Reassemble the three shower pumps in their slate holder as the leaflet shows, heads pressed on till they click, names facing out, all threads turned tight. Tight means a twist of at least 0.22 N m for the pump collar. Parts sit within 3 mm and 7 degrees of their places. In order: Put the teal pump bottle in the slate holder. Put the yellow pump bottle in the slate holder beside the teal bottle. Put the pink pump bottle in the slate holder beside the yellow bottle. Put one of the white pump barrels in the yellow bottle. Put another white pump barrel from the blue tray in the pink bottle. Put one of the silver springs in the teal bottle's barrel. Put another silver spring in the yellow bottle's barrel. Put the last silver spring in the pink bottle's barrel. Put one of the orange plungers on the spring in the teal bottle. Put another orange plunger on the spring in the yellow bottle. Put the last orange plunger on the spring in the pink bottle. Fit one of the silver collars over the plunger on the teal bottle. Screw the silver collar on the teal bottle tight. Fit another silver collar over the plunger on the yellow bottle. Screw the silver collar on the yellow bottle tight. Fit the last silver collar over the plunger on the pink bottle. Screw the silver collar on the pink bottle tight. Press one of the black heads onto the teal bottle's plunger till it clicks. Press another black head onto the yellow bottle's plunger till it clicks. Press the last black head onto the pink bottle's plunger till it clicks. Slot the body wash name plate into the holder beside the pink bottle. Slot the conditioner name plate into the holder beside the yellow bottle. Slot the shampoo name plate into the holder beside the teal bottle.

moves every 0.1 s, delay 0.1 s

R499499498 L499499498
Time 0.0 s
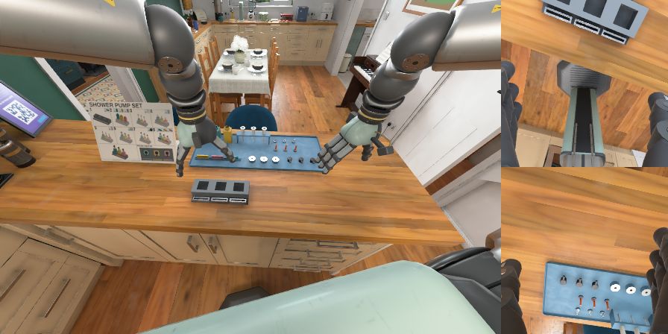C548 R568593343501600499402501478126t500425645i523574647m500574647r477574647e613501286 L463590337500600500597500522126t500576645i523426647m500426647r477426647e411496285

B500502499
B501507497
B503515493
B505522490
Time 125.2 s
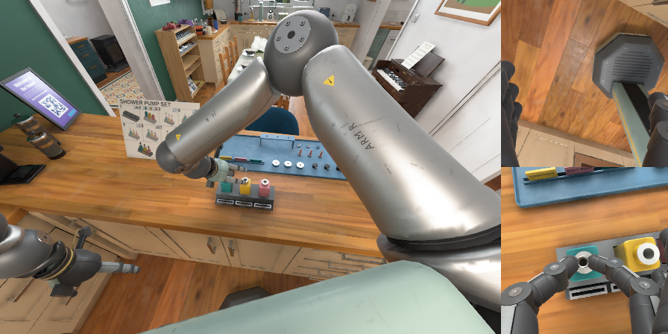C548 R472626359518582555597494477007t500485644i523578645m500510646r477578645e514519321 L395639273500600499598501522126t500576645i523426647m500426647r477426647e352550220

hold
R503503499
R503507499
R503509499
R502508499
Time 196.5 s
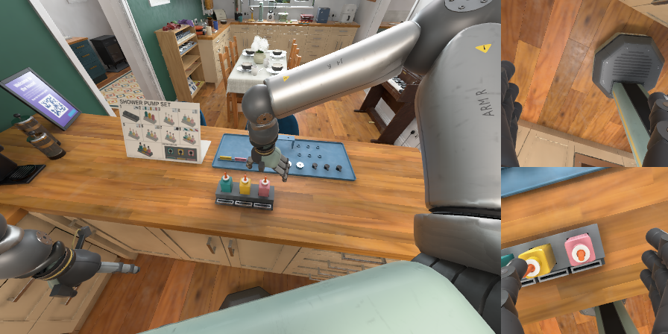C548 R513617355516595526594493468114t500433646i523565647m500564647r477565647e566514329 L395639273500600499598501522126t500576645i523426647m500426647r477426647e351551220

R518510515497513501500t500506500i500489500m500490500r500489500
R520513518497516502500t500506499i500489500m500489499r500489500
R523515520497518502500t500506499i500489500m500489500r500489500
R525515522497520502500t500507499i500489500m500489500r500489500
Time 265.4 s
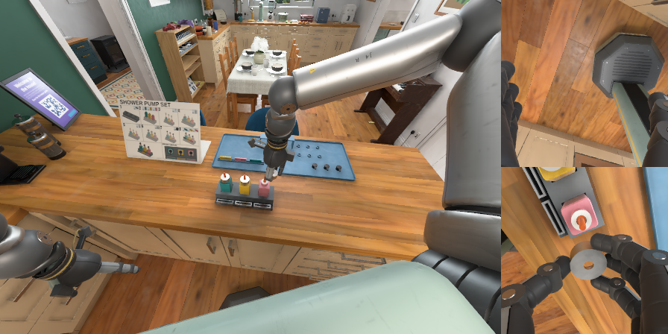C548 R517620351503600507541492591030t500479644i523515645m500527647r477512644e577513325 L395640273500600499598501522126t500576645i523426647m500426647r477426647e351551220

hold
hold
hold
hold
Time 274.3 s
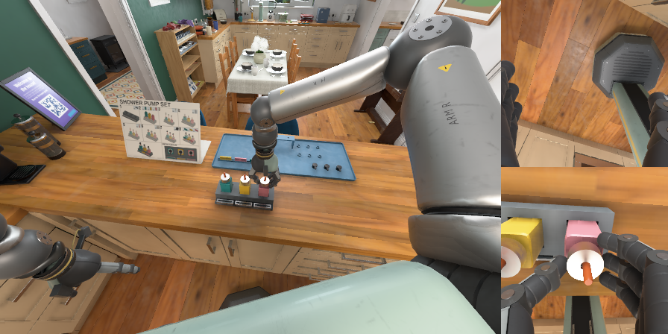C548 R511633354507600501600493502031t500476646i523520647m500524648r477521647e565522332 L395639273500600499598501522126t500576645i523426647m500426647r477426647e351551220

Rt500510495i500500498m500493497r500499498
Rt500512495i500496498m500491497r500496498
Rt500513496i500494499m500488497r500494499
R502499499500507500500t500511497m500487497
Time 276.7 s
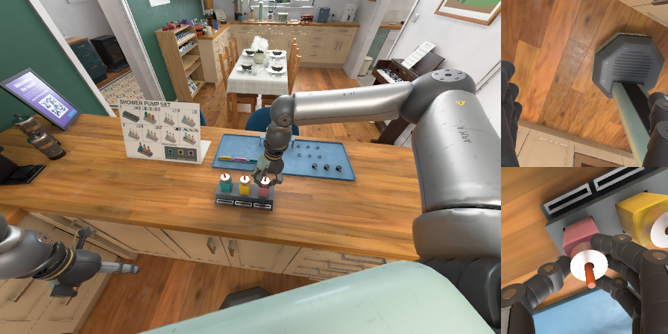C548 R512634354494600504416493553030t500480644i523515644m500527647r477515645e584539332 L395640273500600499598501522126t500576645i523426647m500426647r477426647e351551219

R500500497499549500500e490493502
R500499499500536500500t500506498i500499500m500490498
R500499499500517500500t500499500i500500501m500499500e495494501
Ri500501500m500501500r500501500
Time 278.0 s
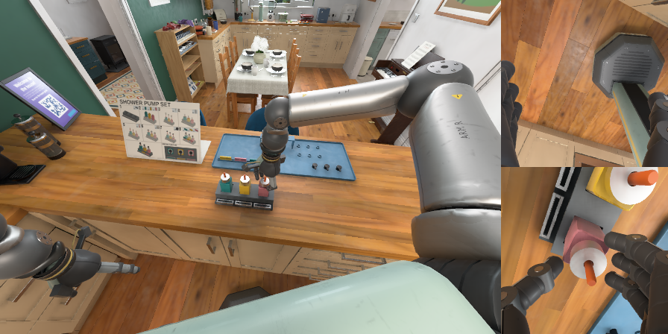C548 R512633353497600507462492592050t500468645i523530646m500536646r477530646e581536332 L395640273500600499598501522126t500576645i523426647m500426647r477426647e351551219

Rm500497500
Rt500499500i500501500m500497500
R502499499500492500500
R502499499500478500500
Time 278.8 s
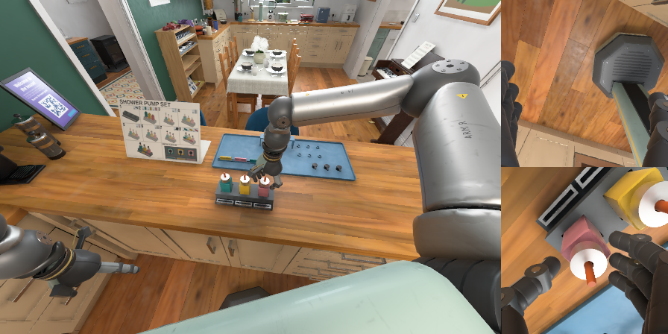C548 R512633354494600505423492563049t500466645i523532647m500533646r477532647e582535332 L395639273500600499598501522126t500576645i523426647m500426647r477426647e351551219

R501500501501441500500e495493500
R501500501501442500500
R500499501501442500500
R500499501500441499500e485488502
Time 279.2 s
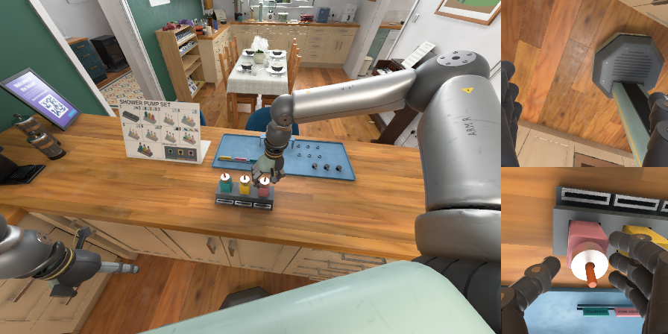C548 R512633354492600499402492482049t500466645i523532647m500533646r477532647e581532331 L395640273500600499598501522126t500576645i523426647m500426647r477426647e351551220

R500499500500441499500
R499499500501442500500e480486501
R499500500501442500500e485493502
R500499500501441500500
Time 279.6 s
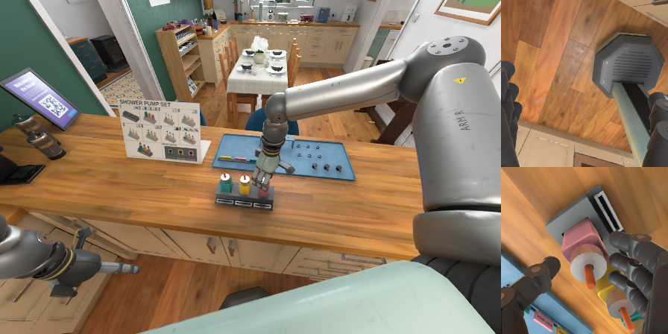C548 R512633355496600493450493413049t500466645i523532647m500533646r477532647e575527331 L395640273500600499598501522126t500576645i523426647m500426647r477426647e351551219

R500500498500442500500e486499503
R499500499501442500500e487500503
R499500498501441500500
R500500498501441500500e489500502
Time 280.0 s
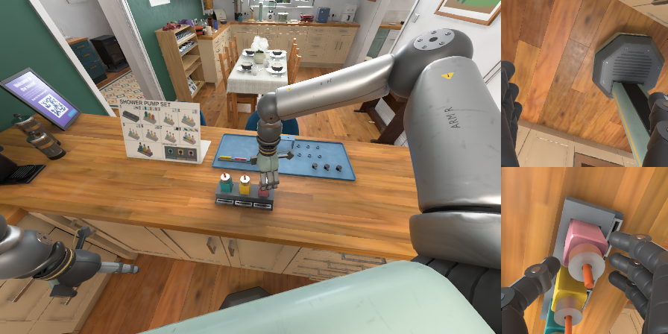C548 R511633355503600494545493411049t500466645i523532647m500533646r477532647e568525332 L395640273500600499598501522126t500576645i523426647m500426647r477426647e351551219

R500499497501445500500t500503500i500497500m500497500r500497500
R500499497500449500500t500507500i500493500m500493500r500493500e494498500
R501499498500462500500t500510500i500490500m500490500r500490500e497502501
R501500499500482500500t500511500i500489500m500489500r500489500
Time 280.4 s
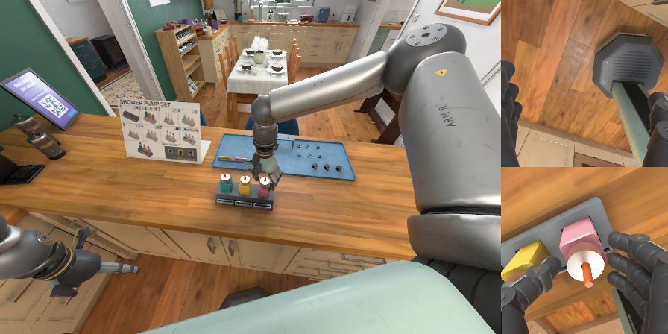C548 R511633354507600497592492462044t500468645i523530647m500530646r477530647e566524333 L395640273500600499598501522126t500576645i523426647m500426647r477426647e351551219

Rt500512500i500489500m500489500r500489500
Rt500502499i500500499m500499499r500500499
Rt500506497i500500499m500495498r500500499
Rt500515494i500497498m500489496r500497498
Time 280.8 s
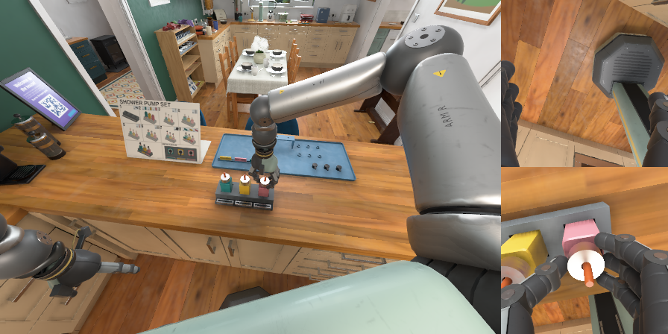C548 R511633354508600498597492478032t500476645i523519646m500525648r477519646e566524333 L395639273500600499598501522126t500576645i523426647m500426647r477426647e351551220

Rt500525488i500490496m500483494r500490496
R502499499500507500500t500526488i500489496m500481494r500489496
R502499499500520500500t500525489i500489497m500475493r500489497
R502499500500533501500m500471491
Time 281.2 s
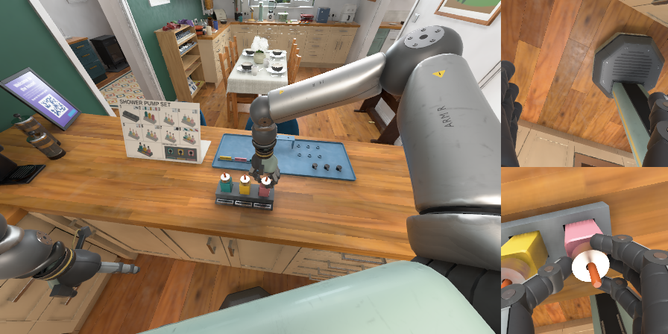C548 R511633354508600498596492474029t500482642i523514643m500529647r477513643e566525333 L395640273500600499598501522126t500576645i523426647m500426647r477426647e352551219

R502499501500544501500m500469490r500494499
R503499501500549500500t500523489i500492497r500497499
R503499500500551500500t500524489
R502499500500552500500e511511501
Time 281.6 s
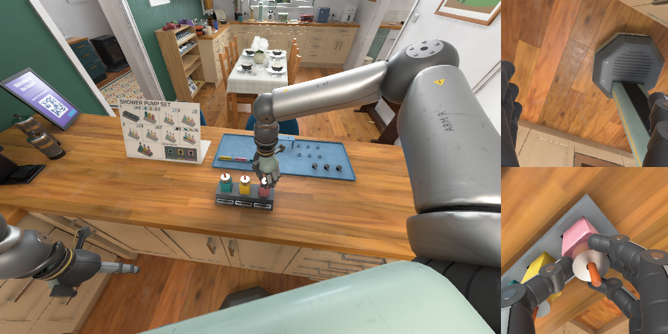C548 R511633355505600494564492424029t500482643i523512644m500528647r477509643e570530334 L395639273500600499598501522126t500576645i523426647m500426647r477426647e351551219

R503499500500552500500
R503500500500552501500
R503500499500552501500e515510498
R504499499499552500500
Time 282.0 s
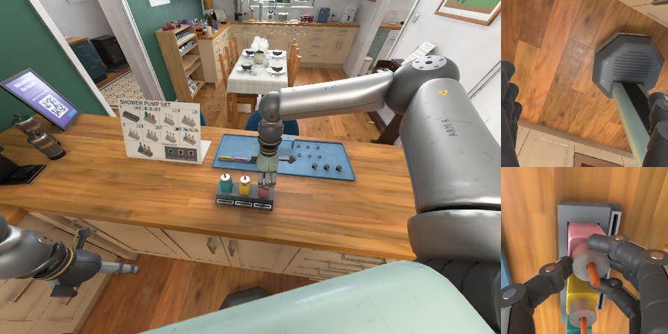C548 R512634355499600493492493401029t500482643i523512644m500529647r477509643e576535334 L395640273500600499598501522126t500576645i523426647m500426647r477426647e352551219

R503499499499552500500
R502499498500551500500e510500497
R503499498500551500500
R502499497500552500500e508503498
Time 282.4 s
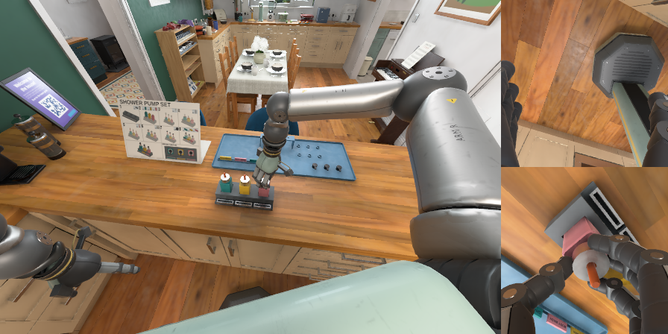C548 R512634355494600495425492434029t500482643i523512644m500529647r477509643e581538332 L395640273500600499598501522126t500576645i523426647m500426647r477426647e351551219

R502500497499552500500
R502499498499552500500
R501499498500552500500t500523489m500469489e501501500
R501499497500552500500e496493500
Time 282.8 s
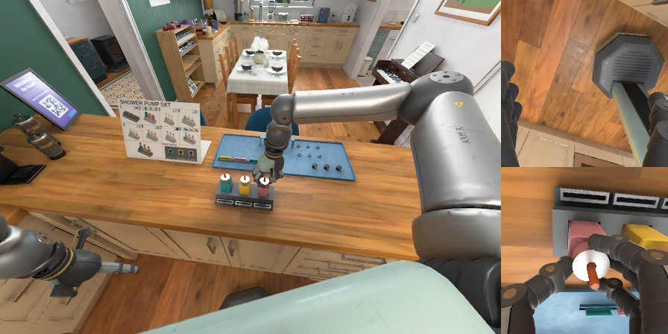C548 R512634354492600500400492505029t500482643i523512644m500529647r477509643e584541332 L395640273500600499598501522126t500576645i523426647m500426647r477426647e351551220

R500499497500552500500
R500499497499549500500t500524489i500496499m500468488r500495498e492496502
R500500498499542501500i500500501m500467488r500492497e492491501
R501500500500534500500
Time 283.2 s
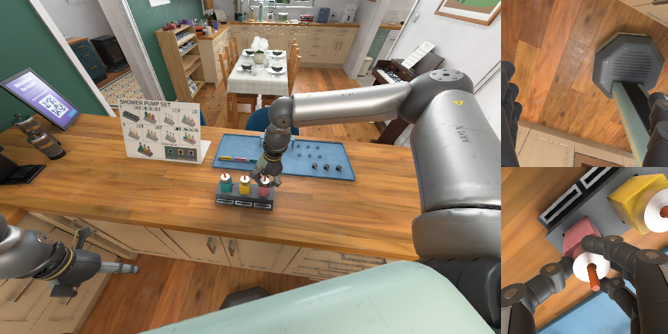C548 R512634353495600505430493571028t500483643i523505641m500529647r477512644e583539332 L395640273500600499598501522126t500576645i523426647m500426647r477426647e351551220

R501499500500526500500i500505502m500466487r500492497
R501500501500520500500i500508504r500490496
R502500500500513500500
R501500500500508500500i500511505r500489495
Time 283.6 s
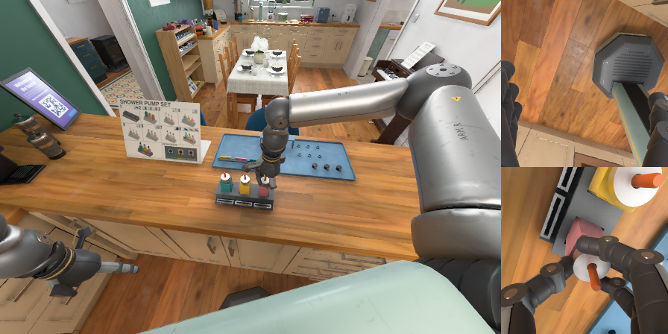C548 R512634353498600507463492593028t500483643i523502640m500529648r477513644e581537333 L395639273500600499598501522126t500576645i523426647m500426647r477426647e351551220

R501500500i500508504r500490496
Ri500508503m500465486r500496498
hold
hold
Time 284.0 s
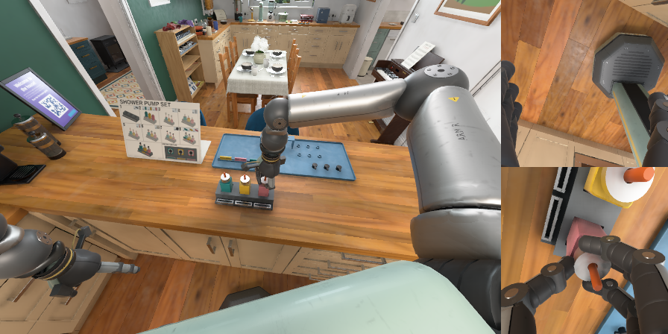C548 R512634353498600508469492595028t500484643i523504642m500529648r477504640e581538333 L395639273500600499598501522126t500576645i523426647m500426647r477426647e351551220

Rt500512496i500503502m500481495
Rt500499500i500500501m500499500r500500501
Ri500501500m500501500r500501500
Ri500502500
Rt500499500i500503500r500502500
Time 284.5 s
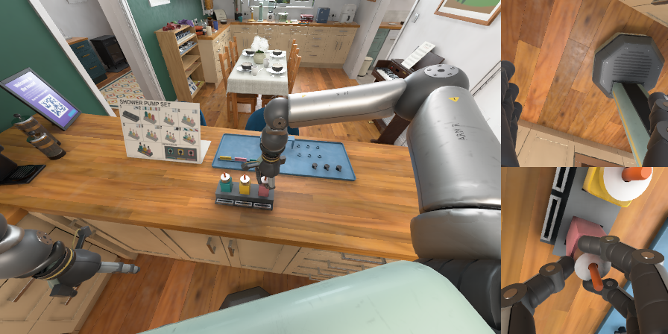C548 R512634353498600508470492595032t500482643i523503641m500532648r477504641e581538333 L395639273500600499598501522126t500576645i523426647m500426647r477426647e351551220

Ri500503501m500500499
R501499499t500498500i500504501m500501500r500503501
Ri500505501r500504501
Rt500499500
hold
Rt500501500i500504502r500503501
Ri500504502m500499499r500503501
Rm500498499r500504501
Ri500504502
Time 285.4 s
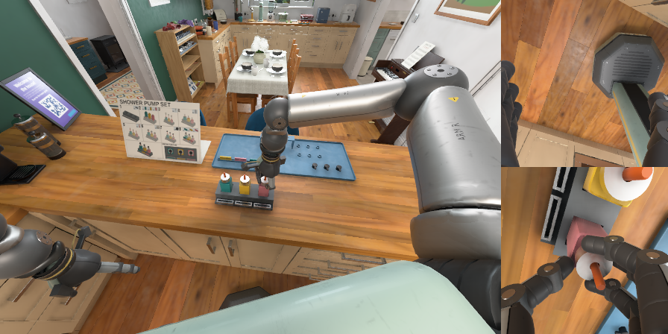C548 R512634353498600507470492595035t500481643i523507641m500534648r477506640e580538333 L395639273500600499598501522126t500576645i523426647m500426647r477426647e351551220

Rr500504502
R501499500500500502500i500505502
R501499500499500504500m500498500
R502499499498500506500
R503498499498499507500m500497500
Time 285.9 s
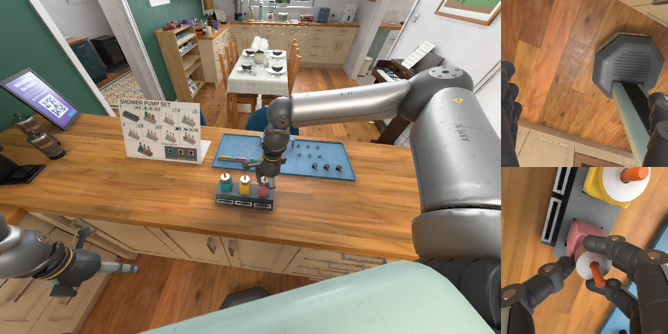C548 R512633353495600506470492595035t500481643i523508642m500533648r477507640e582538332 L395639273500600499598501522126t500576645i523426647m500426647r477426647e351551220

R503498499498499509500
R503497499497499510500i500501501
R503497498497499509500r500502502
R503498498497500508500i500499500
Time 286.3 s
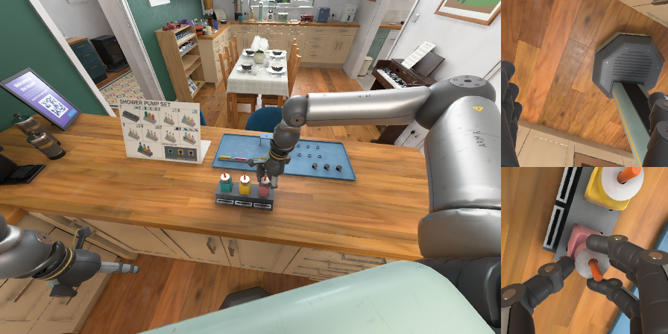C548 R512632353482598502470492595033t500481643i523511643m500532648r477509642e591541329 L395639273500600499598501522126t500576645i523426647m500426647r477426647e351551219

R503498498498500506500i500498499m500499500r500499500
Ri500497498m500501500r500497498
hold
R500500499m500500501
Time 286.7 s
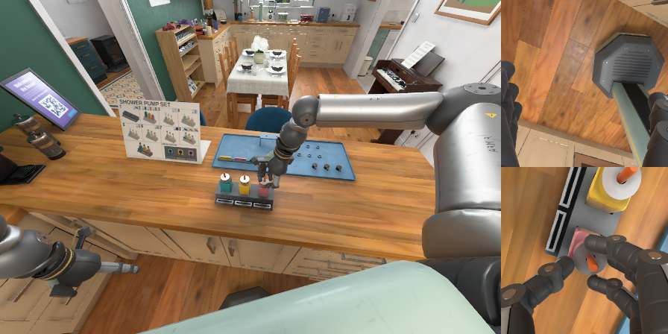C548 R513632353475597500470492595033t500481643i523509642m500531648r477508641e597543326 L395639273500600499598501522126t500576645i523426647m500426647r477426647e351551220

Ri500499500m500499500e498497501
Rm500498500
Rm500497500
Rm500497500
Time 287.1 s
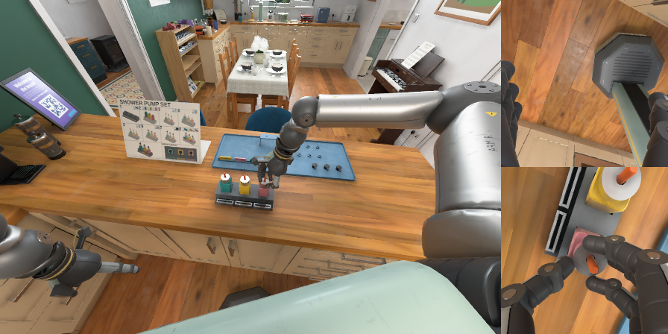C548 R513632353475597500470492595032t500481643i523508642m500531648r477507641e597542326 L395640273500600499598501522126t500576645i523426647m500426647r477426647e351551220

hold
Rm500497500
hold
Rt500500499
Rm500497499
hold
Rm500497499
Rm500497500
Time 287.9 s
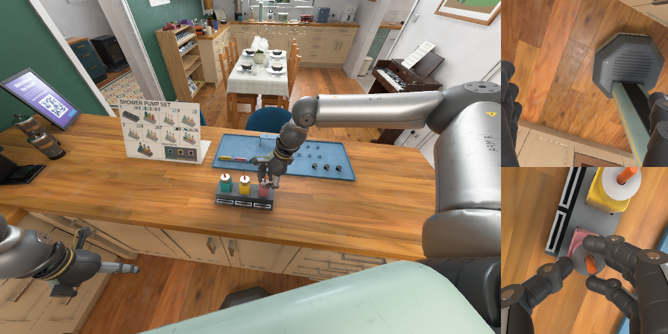C548 R513632353475597500470492595031t500480643i523507642m500528648r477507641e597542326 L395640273500600499598501522126t500576645i523426647m500426647r477426647e351551220

R500499499t500499500i500502500m500499500r500501500
R500498499t500493501i500512503m500502499r500513503
Rt500487502i500520504m500506499r500520505
R501497499t500487502i500520504m500507499r500520505
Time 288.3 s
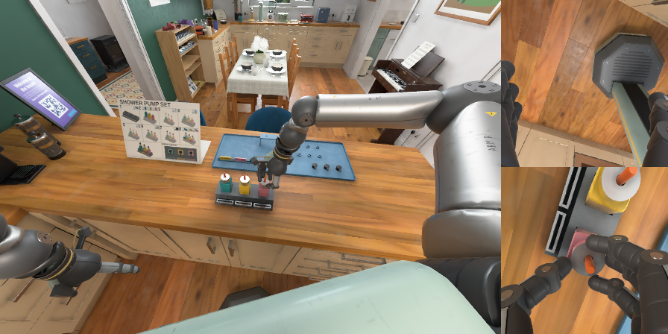C548 R512632353475597500470492595035t500477643i523514644m500529647r477513642e596542326 L395640273500600499598501522126t500576645i523426647m500426647r477426647e351551220

R501497499t500492501i500514502m500505500r500514503
Rm500501500
Rm500498500
R501499499i500502500r500502500
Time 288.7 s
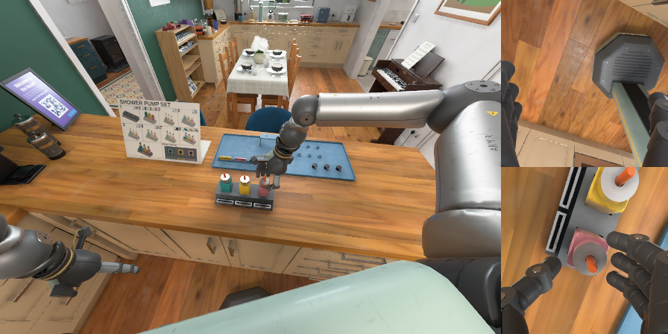C548 R512631353475597500470492595049t500467645i523531646m500534647r477531646e596542326 L395640273500600499598501522126t500576645i523426647m500426647r477426647e351551220

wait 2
R501493499
R501485499
R501474498
R501467498
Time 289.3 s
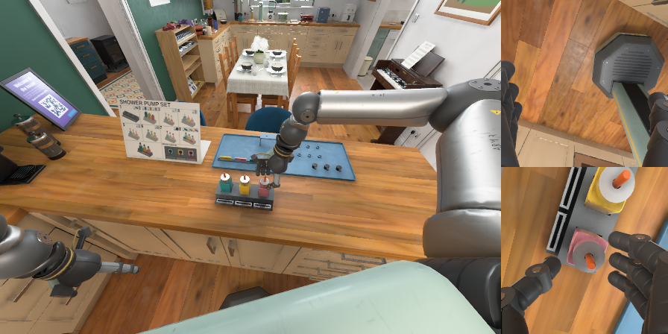C548 R512628353475597500470492595048t500467645i523532646m500533647r477532646e597541326 L395640273500600499598501522126t500576645i523426647m500426647r477426647e351551219

R501470499
R501480499
R501490500
hold
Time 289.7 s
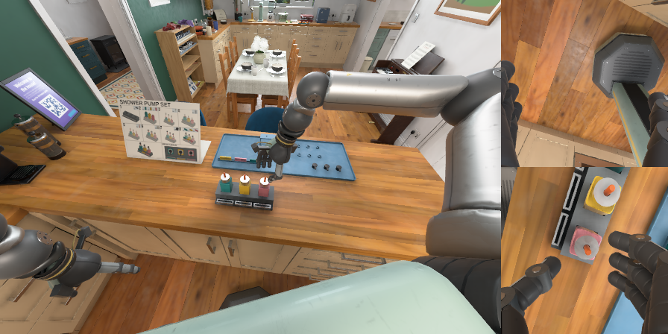C548 R512617353475597500470492595048t500467645i523532646m500533647r477532646e598536324 L395640273500600499598501522126t500576645i523426647m500426647r477426647e351551220

hold
hold
Rt500499500r500501500
Rt500493502i500506502m500506501r500511502
Rt500480504i500520503m500519503r500533501
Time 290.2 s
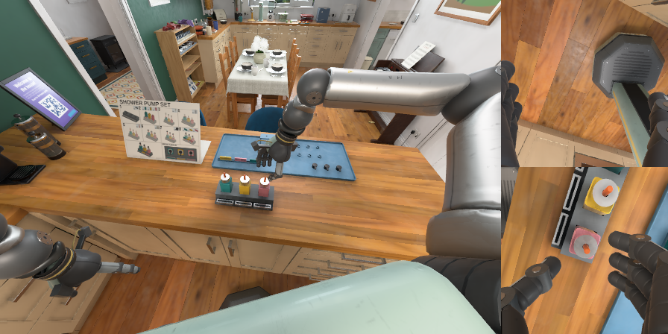C548 R512616353475597500470492595048t500467645i523532646m500533647r477532646e598535324 L395640273500600499598501522126t500576645i523426647m500426647r477426647e351551220

Rt500467502i500529502m500532501r500552494
Rt500468499i500534498m500533498r500557481
Rt500474496i500524497m500524497r500538482
Rt500485497r500517489
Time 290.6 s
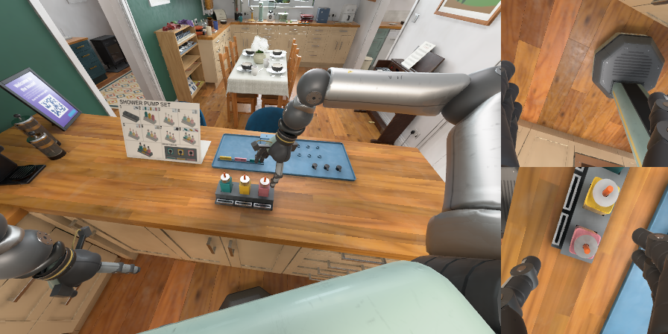C548 R512616353475597500470492595105t500439648i523560649m500562649r477582643e598535324 L395640273500600499598501522126t500576645i523426647m500426647r477426647e351551220

Ri500505499m500504499r500508494
hold
R501500499500499501500t500501500i500499500m500498500e498498500
R504501500500496500500t500505500i500494500m500495500
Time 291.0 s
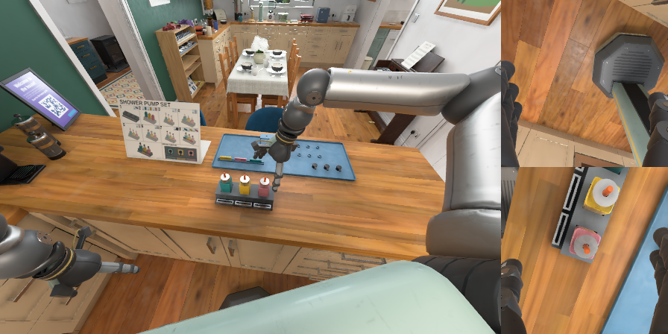C548 R512616353475597500470492595126t500425645i523574647m500574647r477602629e598535324 L395640273500600499598501522126t500576645i523426647m500426647r477426647e351551220

R508501502500492500500t500508500i500491500m500492500
R513503505501484500500t500509499i500490499m500491499
R519506507501476499500t500509499i500490499m500490499
R525509510502469498500t500508499i500490499m500490499
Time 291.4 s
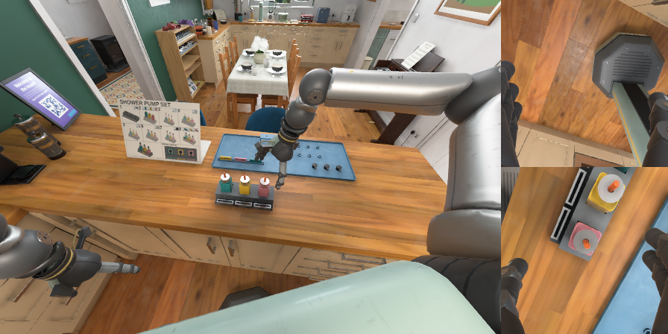C548 R516618354476597496453492588111t500434646i523562647m500563647r477603629e599535324 L395640273500600499598501522126t500576645i523426647m500426647r477426647e351551220

R529510513502463498500t500507500i500490500m500490500e495495502
R532510514502459498500t500506499i500490500m500489500e492492503
R532510513503459498500t500507500i500489501m500489501e490493504
R533511513503458499500t500508499i500488500m500488500e490494504
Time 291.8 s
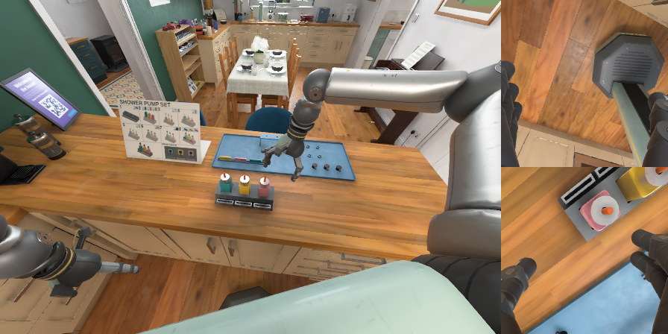C548 R527621359482597487418492556093t500442645i523552646m500552646r477603629e597534324 L395640273500600499598501522126t500576645i523426647m500426647r477426647e351551220

R533511512503458499500t500508500i500488500m500488500e490494504
R532511512504458499500t500509500i500488500m500488500e490494504
R532511513504458499500t500509500i500489500m500489500
R532511512503458500500t500510500i500489500m500489500
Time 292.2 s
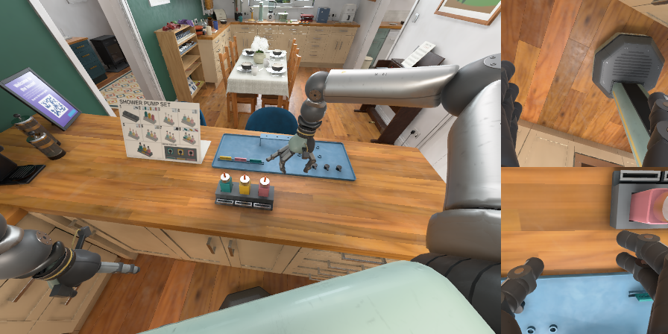C548 R541626365492598483400492497071t500450645i523538647m500538647r477603629e594531325 L395639273500600499598501522126t500576645i523426647m500426647r477426647e351551219

R532511512503458500500t500510500i500495500m500495500
R533511512503458501500t500510500i500495500m500495500
R533510512503458501500t500511500i500496500m500495500
R533510512503458501500t500511500m500496500e504504499
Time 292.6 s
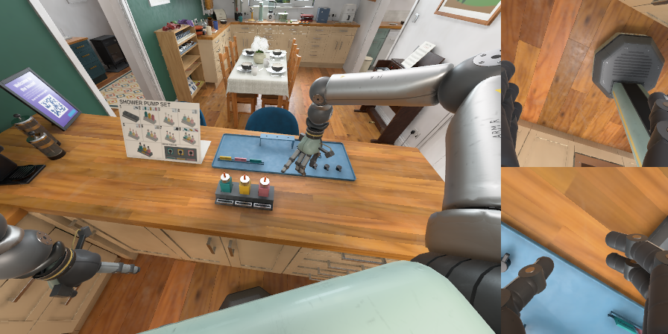C548 R555631371501599485421492439051t500461645i523529647m500529647r477603629e593530325 L395640273500600499598501522126t500576645i523426647m500426647r477426647e351551219

R533511512503458502500t500503499i500497499m500497499e508510499
R534511512502458502500t500512497i500489497m500489497r500498502e510513498
R534510512502458502500t500502500i500499500m500499500r500499500e510514498
R533511512501458502500t500502501e511516497
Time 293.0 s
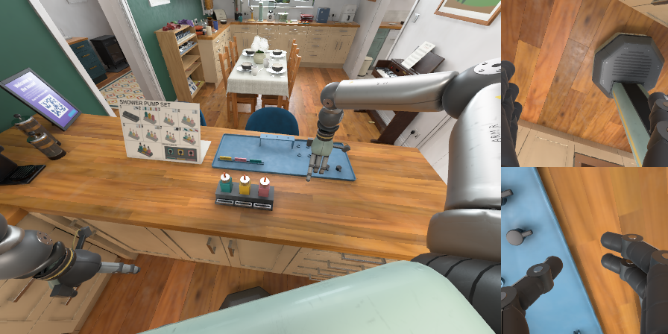C548 R570636377506599490473492404035t500470644i523523646m500523646r477602629e596533324 L395640273500600499598501522126t500576645i523426647m500426647r477426647e351551219

R533510512501458502500t500501501m500505501r500502498e510515497
R534511512501458501500i500503501r500502498e509514497
R533510512501458501500e507513498
R533511512500458502500i500501500r500504496e504515500
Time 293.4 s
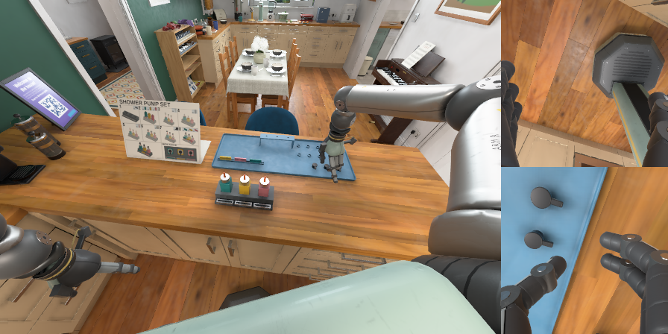C548 R584641382507600495534493406034t500473645i523524646m500524646r477599632e601539322 L395639273500600499598501522126t500576645i523426647m500426647r477426647e351551219

R533511512499458502500r500504496e502516501
R533510512499459501500e500515502
R532510512499460501500e498515504
R526508510500466501500
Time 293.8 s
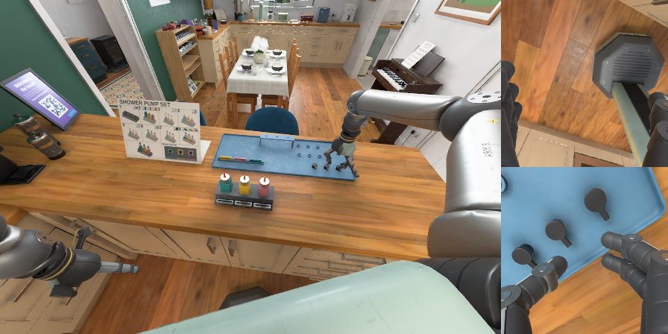C548 R598646388506600497583493444034t500473645i523525647m500525646r477599633e603545322 L395639273499600499598501522126t500576645i523426647m500426647r477426647e351551219

R521507508500472500500
R515504505500480499500
R509501502500488499500
R504500500500494500500
